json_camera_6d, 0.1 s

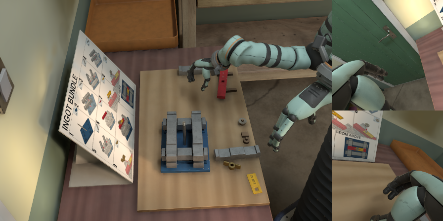R 103 -90 1246, -18 76 62, -65 -56 51, 42, tips 13 12 104, 18 66 105, 3 66 106. L 239 40 705, 6 67 74, 84 -43 33, 81, tips 13 10 103, 18 -89 104, 3 -90 105. Base. Camera 962, -5 -67 -74
{"right": {"position": [0.103, -0.090, 1.246], "rotation": [-0.738, 0.316, -0.597, -0.652, -0.564, 0.507], "gripper": 0.042, "thumb": [0.013, 0.012, 0.104], "index": [0.018, 0.066, 0.105], "middle": [0.003, 0.066, 0.106]}, "left": {"position": [0.239, 0.040, 0.705], "rotation": [-0.538, -0.600, 0.592, 0.841, -0.430, 0.328], "gripper": 0.081, "thumb": [0.013, 0.010, 0.103], "index": [0.018, -0.089, 0.104], "middle": [0.003, -0.090, 0.105]}, "base": [0.000, 0.000, 0.000]}

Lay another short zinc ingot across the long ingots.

{"right": {"position": [0.105, -0.110, 1.272], "rotation": [-0.832, 0.280, -0.478, -0.535, -0.632, 0.561], "gripper": 0.042, "thumb": [0.013, 0.012, 0.104], "index": [0.018, 0.067, 0.105], "middle": [0.003, 0.067, 0.106]}, "left": {"position": [0.239, 0.040, 0.705], "rotation": [-0.538, -0.601, 0.592, 0.841, -0.431, 0.327], "gripper": 0.081, "thumb": [0.013, 0.010, 0.103], "index": [0.018, -0.089, 0.104], "middle": [0.003, -0.090, 0.105]}, "base": [0.000, 0.000, 0.000]}
